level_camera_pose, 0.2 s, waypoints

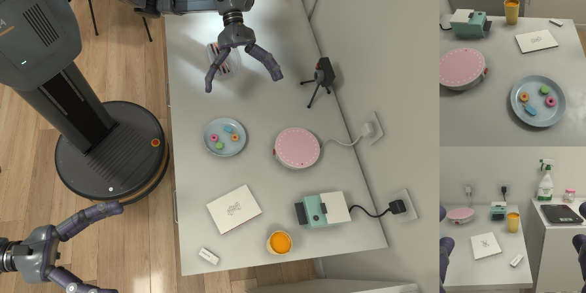R -222 638 49, 99 8 8, 9 -3 -100, 151, tips 22 -87 176, 22 87 176, -22 87 176, -22 -87 176. L 83 703 522, 18 51 -84, -98 3 -20, 151, tips 22 108 161, 22 -107 163, -22 -107 163, -22 107 163. Camera 1664, 1 91 41, 100 -1 0
R444660262599508508509497400151t500500500i500500500m500500500r500500500 L521676380518551416402503480151t500500500i500500500m500500500r500500500

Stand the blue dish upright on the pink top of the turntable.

R445659262 L516683372520559422403501475151t500501500i500498499m500498499r500502499
